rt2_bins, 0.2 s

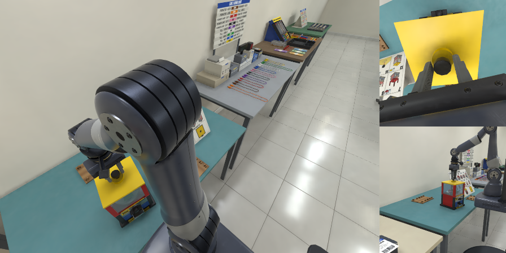R 397 60 1028, 0 0 -100, 4 100 0, 39. Base. Camera -5 92 1560, 47 -54 -70, -75 -66 0

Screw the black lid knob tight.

0 128 128 128 128 128 128 199 128 128 128
